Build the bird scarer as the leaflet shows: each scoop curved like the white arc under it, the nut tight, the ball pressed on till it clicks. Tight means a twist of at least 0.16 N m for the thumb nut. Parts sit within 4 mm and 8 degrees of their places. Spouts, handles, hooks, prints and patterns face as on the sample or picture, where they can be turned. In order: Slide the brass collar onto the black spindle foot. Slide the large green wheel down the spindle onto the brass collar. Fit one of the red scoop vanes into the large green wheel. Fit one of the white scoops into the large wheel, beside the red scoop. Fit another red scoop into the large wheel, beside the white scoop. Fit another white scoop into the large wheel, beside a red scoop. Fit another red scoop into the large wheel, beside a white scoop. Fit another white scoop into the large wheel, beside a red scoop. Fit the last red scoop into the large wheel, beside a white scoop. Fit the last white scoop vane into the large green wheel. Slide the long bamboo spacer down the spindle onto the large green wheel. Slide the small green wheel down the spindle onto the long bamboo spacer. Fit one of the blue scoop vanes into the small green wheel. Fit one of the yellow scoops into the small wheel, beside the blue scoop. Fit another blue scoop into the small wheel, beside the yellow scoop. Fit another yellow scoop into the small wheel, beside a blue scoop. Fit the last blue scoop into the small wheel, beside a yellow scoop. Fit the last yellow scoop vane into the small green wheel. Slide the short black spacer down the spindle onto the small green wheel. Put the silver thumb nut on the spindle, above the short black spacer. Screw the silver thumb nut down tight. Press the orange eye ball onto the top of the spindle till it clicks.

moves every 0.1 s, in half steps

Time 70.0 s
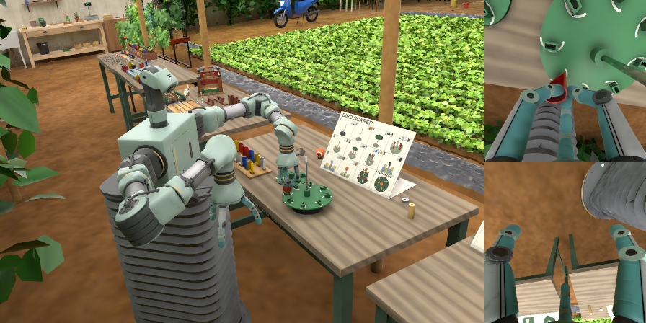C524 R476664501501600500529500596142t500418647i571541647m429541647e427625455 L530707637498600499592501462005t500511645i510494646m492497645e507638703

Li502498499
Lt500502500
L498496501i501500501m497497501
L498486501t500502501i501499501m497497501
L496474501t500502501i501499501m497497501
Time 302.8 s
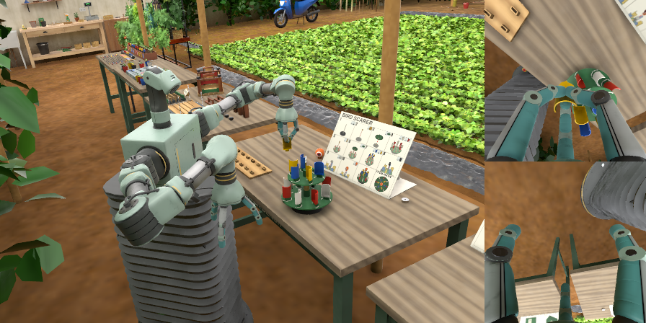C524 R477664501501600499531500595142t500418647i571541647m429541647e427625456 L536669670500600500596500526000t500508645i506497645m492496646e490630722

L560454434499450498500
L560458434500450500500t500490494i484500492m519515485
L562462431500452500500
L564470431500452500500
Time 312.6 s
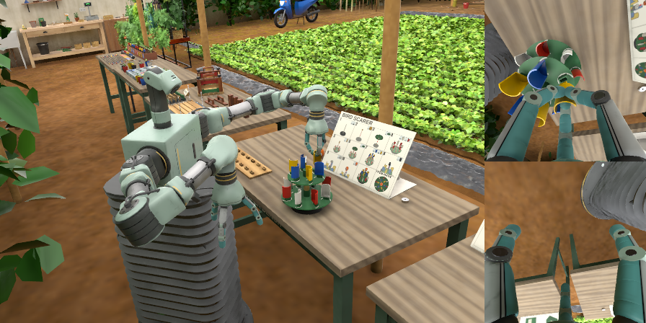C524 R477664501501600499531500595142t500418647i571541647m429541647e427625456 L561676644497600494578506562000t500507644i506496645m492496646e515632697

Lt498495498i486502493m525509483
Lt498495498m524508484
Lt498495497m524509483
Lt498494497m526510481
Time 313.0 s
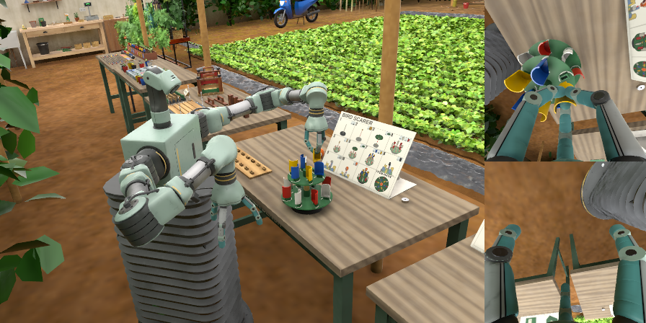C524 R477664500501600500531500595142t500418647i571541647m429541647e427625456 L561674644497600494578506562000t500507645i506496646m492496646e515631697

Lt498494497i485502492
Lt498494497
Lt498494497m525509482
Lt498495497
L498500501t498495497
L498508501503500501500t498495497m525510482
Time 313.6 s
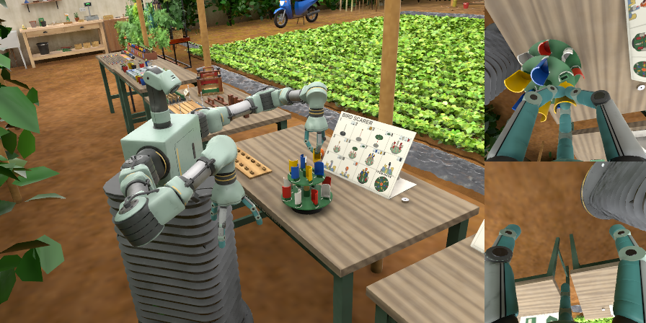C524 R477664500501600500531500595142t500418647i571541647m429541647e427625456 L561674644497600494578506562000t500507645i506496645m492496646e515631697

L496516501503498501500t498494497
L496528499503496501500t498494497
L496534499t498494497
L498534501502498499500t498495497
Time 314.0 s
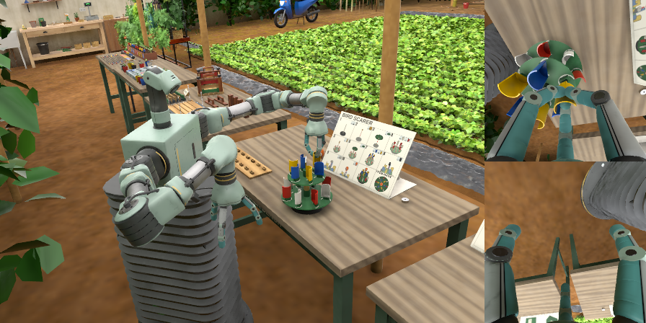C524 R477664500501600500531500595142t500418647i571541647m429541647e427625456 L561679644496600496577506564000t500507645i506496645m492496646e515633697

L498530501t498495497
L498528501t498495497
L498526501t498495498
L496528501t498493497i484502491
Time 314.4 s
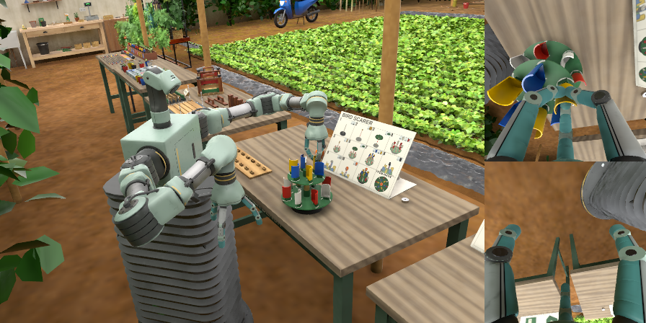C524 R477664500501600500531500595142t500418647i571541647m429541647e427625456 L561683644497600496577505564000t500508645i506496645m492496646e515636697

L498528501t498491495i482504489m527510480
L498522501t498489494i480505487m529511478
Lt498489494i479505487m529512477
Lt498489494
Lt498489494
Lt498489494
Lt498489494
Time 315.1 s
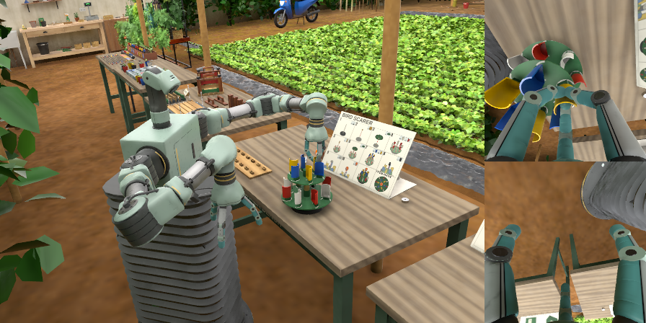C524 R477664500501600500531500595142t500418647i571541647m429541647e427625456 L561685644497600496577505564000t500507644i506496645m493496645e515637697

L496506501t498490494
L496498501t498490494
L493494504501492502500t498490494
L490492508501484502500t498490494
L487492511500476500500t498490494
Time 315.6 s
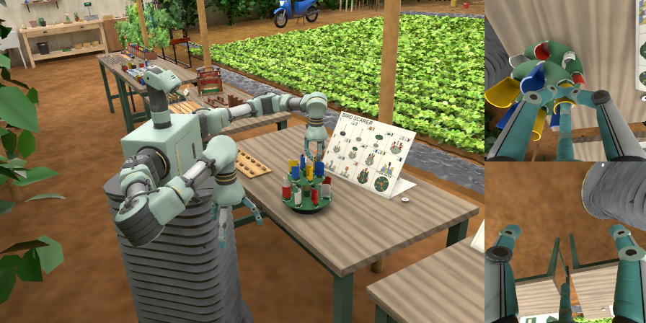C524 R477664500500600500531500595142t500418647i571541647m429541647e427625456 L560684645496600496573506568000t500507644i506496645m492496645e515637698

L485494511500474500500t498494497i487504493m521509486
L489494510500480500500t499498499i495501498m508503496
Lt500501500i501500500m499500500
Lt500502500i502499500m499499500
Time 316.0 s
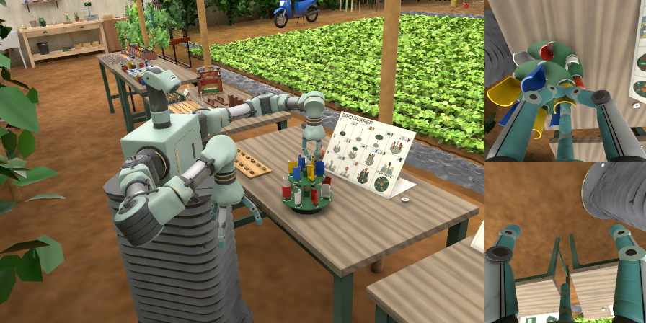C524 R477664500501600499531500595142t500418647i571541647m429541647e427625456 L559684646496600495566506575002t500509645i507496646m490495646e513637700

Lt500503499i503498499m498499499
Lt500503500
L497498499m499499499
Lt500501500i501499500
L497496499
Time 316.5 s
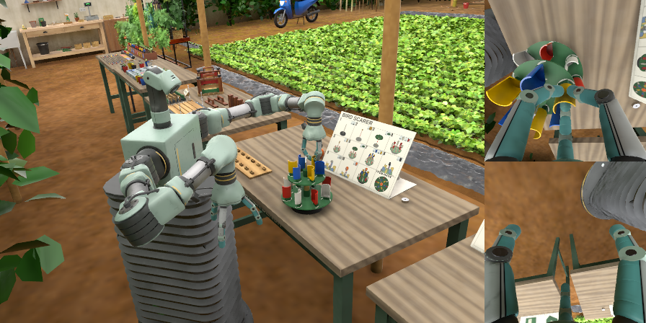C524 R477664501501600500531500595142t500418647i571541647m429541647e427625456 L559684646496600495566506575008t500512644i509494645m489494645e513637700

L498486501t500502501i503499501m498499501
L499474503t500503502i503498502m498499501
L499458511t500503502i503498502m498498501
L503450522t500503501i502499501
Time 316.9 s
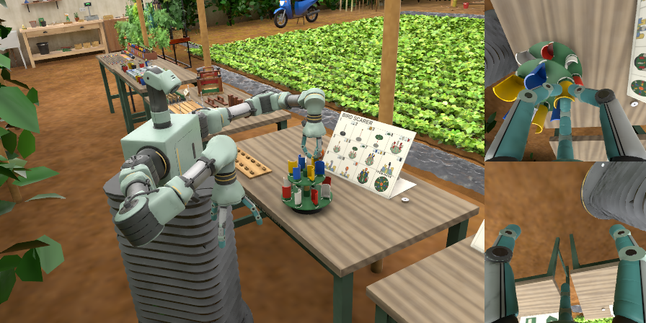C524 R477664500501600500531500595142t500418647i571541647m429541647e427625456 L559679647496600495566506575013t500514646i512492646m487493646e513635700

L509454547501500497500
L516470575503500497500i501500500
L522490604m499500500
L528504623506500498500
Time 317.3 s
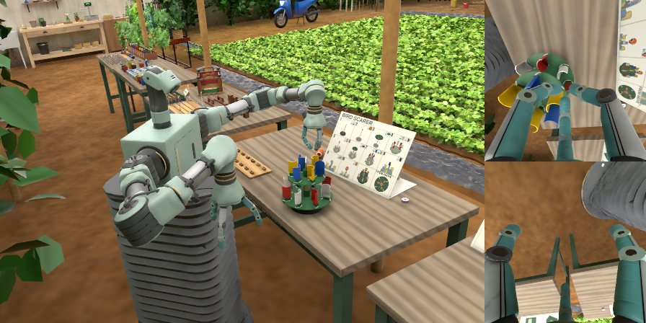C524 R477664500501600500531500595142t500418647i571541647m429541647e427625456 L562675660497600497566504575015t500516646i513492646m487492646e510631704

L531510635505500496500
L532508637505500496500
L527502628505500496500
L524496612
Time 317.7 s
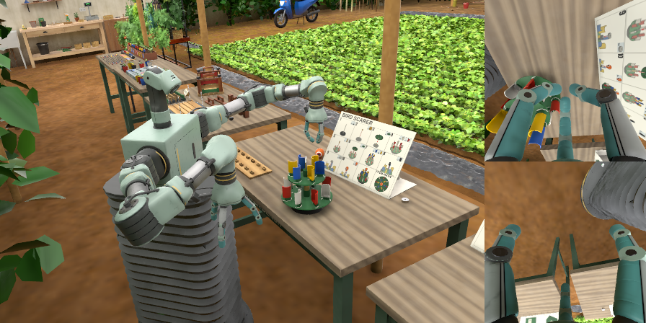C524 R477664501501600499531500595142t500418647i571541647m429541647e427625456 L568677682499600499566501575016t500516646i513492646m486492646e505631710

L517494583
L512494555
L505494528
hold
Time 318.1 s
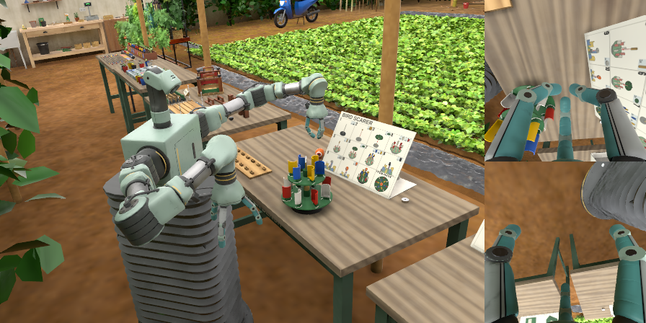C524 R477664501501600499531500595142t500418647i571541647m429541647e427625456 L570676692499600500566500575016t500516646i513492646m486492646e503630711

L497496503
hold
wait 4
L499496496
hold
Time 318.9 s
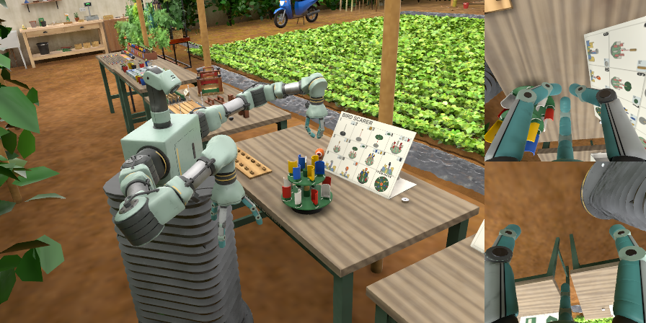C524 R477664501501600499531500595142t500418647i571541647m429541647e427625456 L570676692499600500566500575016t500516646i513492646m486492646e503630711

hold
hold
hold
B502504500
B506514500
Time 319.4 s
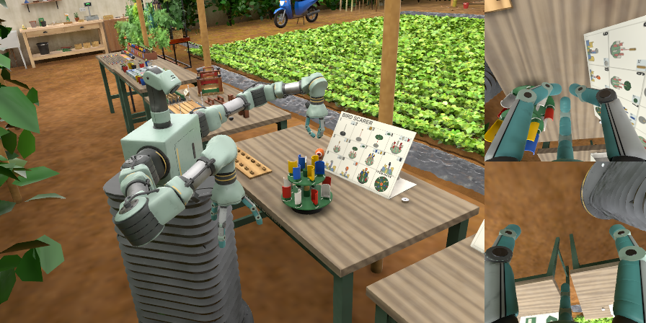C524 R477664501501600500531500595142t500418647i571541647m429541647e427625456 L570675692500600500566500575016t500516646i513492646m486492646e504630711

B513529501
B519543501
B523552502
B523554501
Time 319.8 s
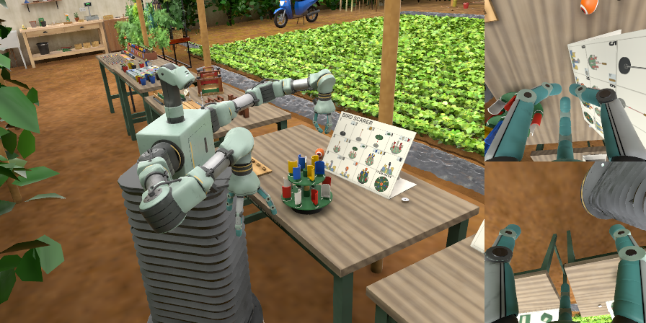C524 R491664516500600500531500595142t500418647i571541647m429541647e439625468 L583677707499600500565500576016t500516646i513492646m486492646e515630723

B522550501
B517540501
B511525501
L488488489
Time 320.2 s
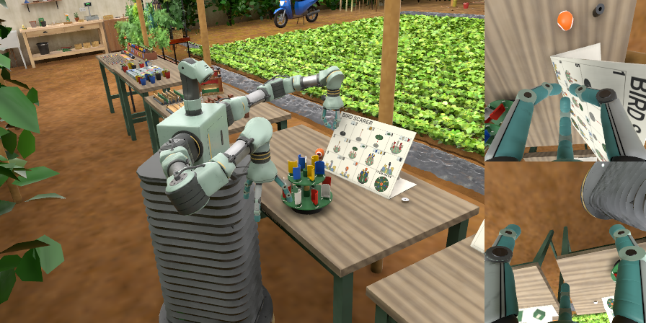C524 R502664529500600499530501595142t500418647i571541647m429541647e450626482 L594677720499600500565501576016t500516646i513492646m486492646e526630738

hold
hold
hold
hold
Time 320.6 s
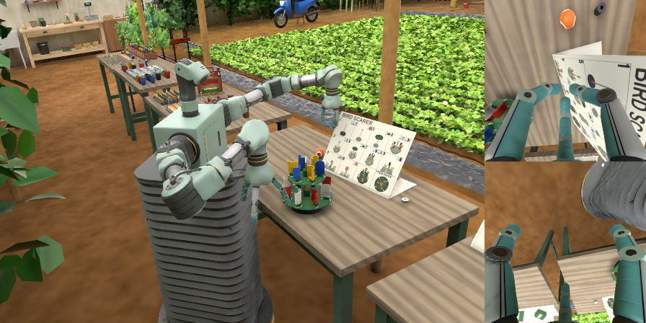C524 R500664526501600500531500595142t500418647i571541647m429541647e450625482 L592675718500600500565500576016t500516646i513492646m486492646e526630738

hold
hold
hold
hold
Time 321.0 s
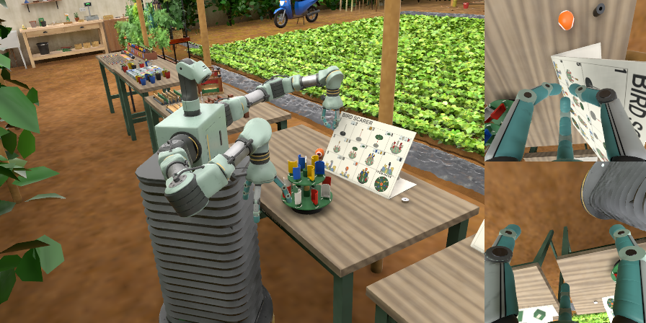C524 R501664528500600499530500595142t500418647i571541647m429541647e451625482 L593676719499600500565500576016t500516646i513492646m486492646e526630738

hold
hold
hold
L499502511
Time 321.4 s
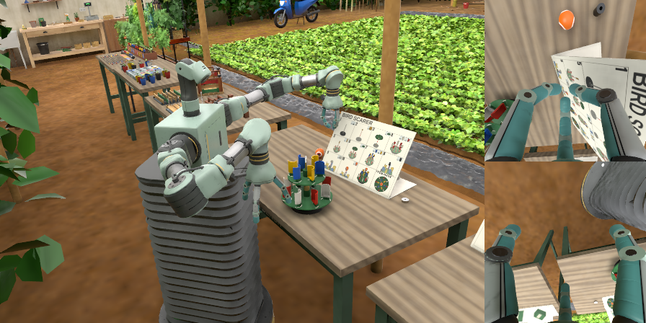C524 R501664527501600499531500595142t500418647i571541647m429541647e451625482 L593676719499600500565500576016t500516646i513492646m486492646e526630738

L495502525t500505500i505497500m496498500
L483500550501506497500t500513500i512493500m489493500
L466494570504512494500
L448484580506518492500
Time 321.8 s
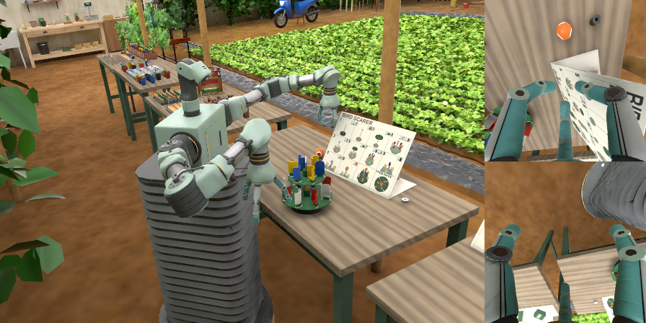C524 R501664527500600500530500595142t500418647i571541647m429541647e451625482 L590677727501600501568498573038t500527646i523487646m477487646e523630741

L438478581507522489500
L443478569506520492500
L459488560506518492500
L486510555506516494500
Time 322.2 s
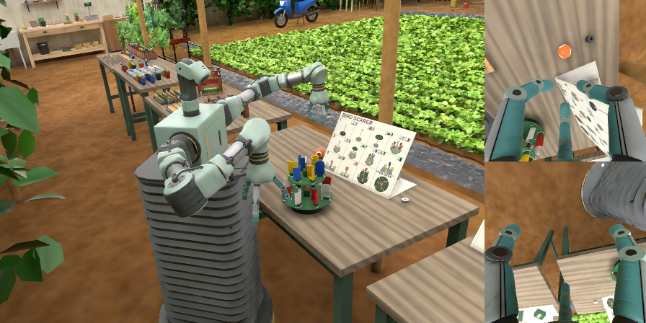C524 R501664527501600499531500595142t500418647i571541647m429541647e451625482 L582674740507600504576492565042t500529646i525485646m475485646e511631750

L511534560508518493500
L536560566510522491500
L555578571511526490500
L565590569511530488500
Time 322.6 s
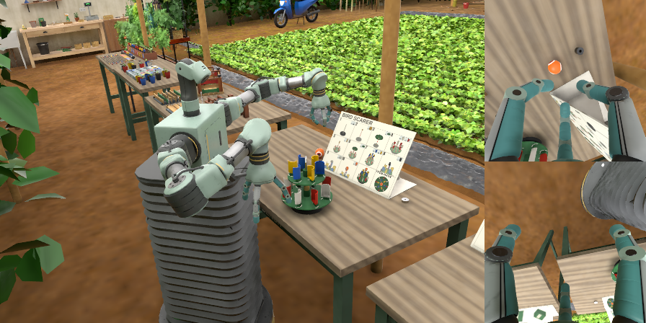C524 R501664527501600499531500595142t500418647i571541647m429541647e451625482 L588684751512599508583485553042t500529646i525485646m475485646e510634751

L569598564513530487500
L565606559515530487500
L561610552515530487500
L547608539513524489500
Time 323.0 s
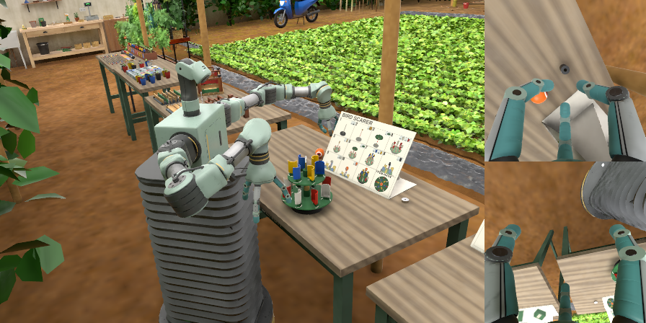C524 R501664527501600499531500595142t500418647i571541647m429541647e451625482 L600703761520597513590476537042t500529646i525485646m475485646e517639746

L533600529510516492500
L518578515
L508552506
L502524499
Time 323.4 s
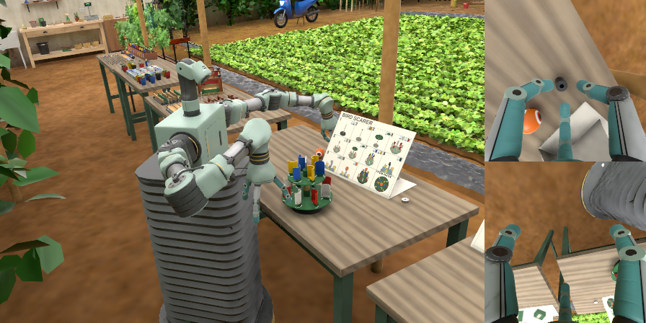C524 R501664527501600499531500595142t500418647i571541647m429541647e451625482 L604716764523596515591473531042t500529646i525485646m475485646e521645742

L497508499
hold
hold
hold
L498504501500502500500
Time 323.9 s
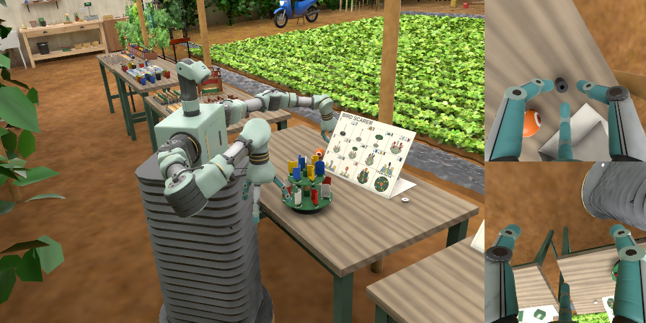C524 R501664527501600499531500595142t500418647i571541647m429541647e451625482 L603717764523596515591473531042t500529646i525485646m475485646e522646742

L496514501
L496528501
L496536501t500497500i497502500m503502500
L497536499t500496500i496502500m504503500
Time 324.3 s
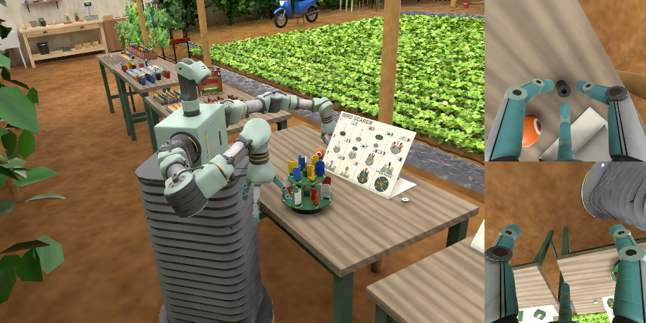C524 R501664527501600499531500595142t500418647i571541647m429541647e451625482 L603722765523596515591473530040t500528646i524486646m476486646e522648741

L497530499i496502500
L497516499t500496500i496502500m504502500
L497506499t500496500i496502500m504502500
Lt500496500i496502500m504502500
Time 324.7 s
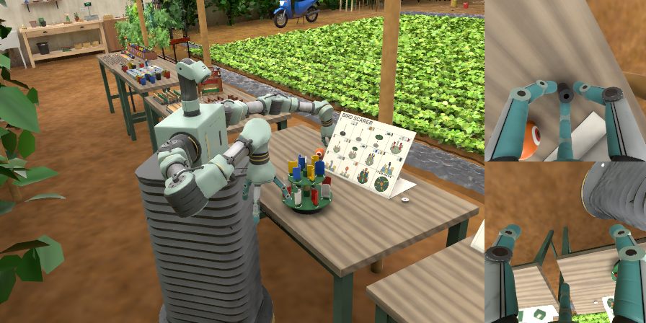C524 R501664527501600499531500595142t500418647i571541647m429541647e451625482 L603726765523596515591473530029t500522646i520488647m481489646e523650740

Lt500496500i496503500m504502500
Lt500496500i496503500m504502500
Lt500496500i496503500m504502500
Lt500496500i496502500m504503500
Lt500498499i496502498m504503498
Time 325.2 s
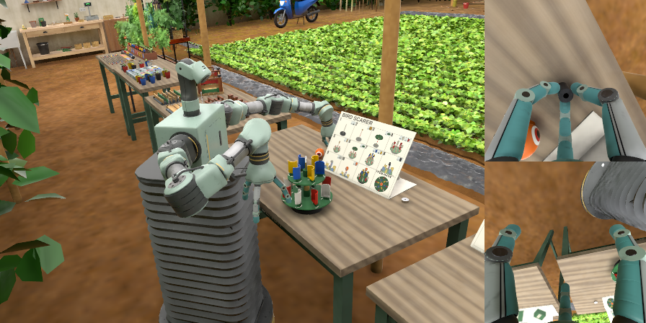C524 R501664527501600499531500595142t500418647i571541647m429541647e451625482 L603726765523596515591473530021t500519647i516491647m484490647e523650740

Lt500492496i488506493m511507493
L497494499t500486492i481510488m518511488
L497486499t500485492i481511488m520511488
L495472497t500486493i482510489
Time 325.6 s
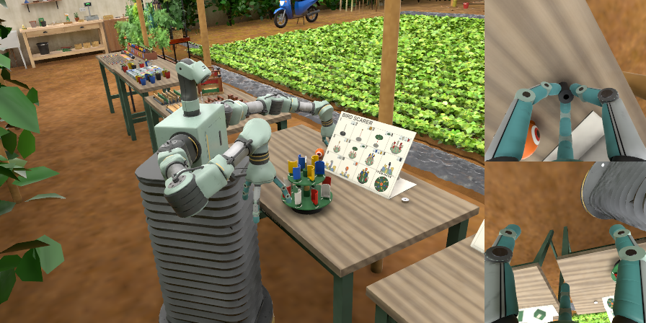C524 R501664527501600499531500595142t500418647i571541647m429541647e451625482 L604725765523596515591473530018t500517645i514492645m485492646e523650740

L487448492t500487494
L477426482
L458412463500502500500
L440408446
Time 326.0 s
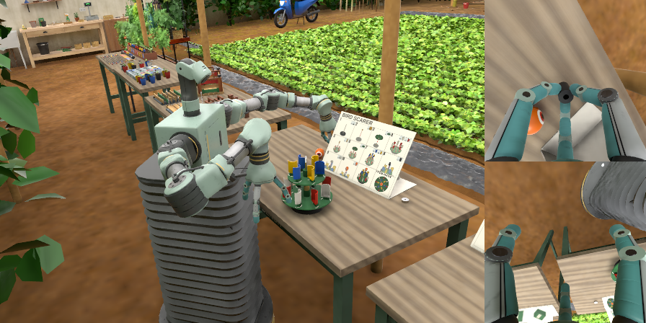C524 R501664527500600499531500595142t500418647i571541647m429541647e451625482 L601715762523596515591473530017t500517645i514492645m485491646e518645745

L421416431500504500500
L411424422498504501500
L410434412498504501500
L414440404498504501500
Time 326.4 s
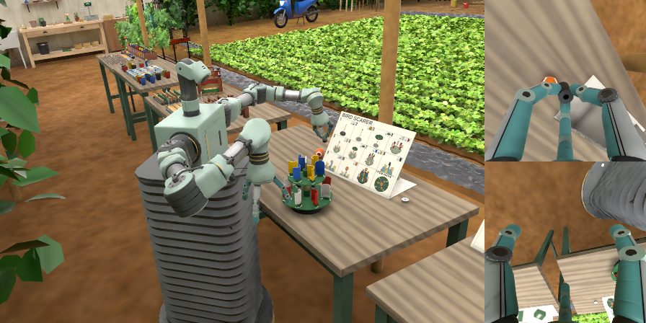C524 R501664527501600499531500595142t500418647i571541647m429541647e451625482 L587702750524596514592473528017t500516645i514492645m485491646e504639754

L422444395500504500500
L430444390501506502500
L439442383
L444442381499506503500
